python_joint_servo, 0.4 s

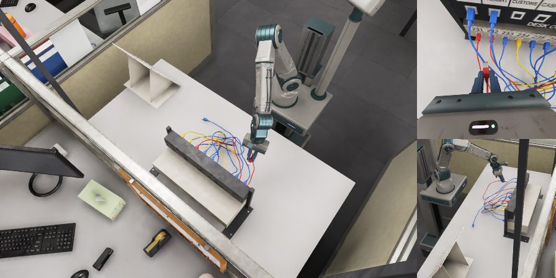R joints 40 24 63 117 -41 35 35, 548 104 187, 36 9 -93, 22 -98 -1, 13. Torso joints 498. Base. Camera 1088 348 1431, -35 -33 -88, -63 77 -4
arm.servo_j([0.702, 0.421, 1.100, 2.038, -0.716, 0.615, 0.607])
arm.gripper.move(0.013)
torso.move(0.498)
base.move(0.000, 0.000, 0.000)

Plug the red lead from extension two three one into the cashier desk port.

arm.servo_j([0.817, 0.428, 1.064, 1.938, -0.674, 0.695, 0.584])
arm.gripper.move(0.000)
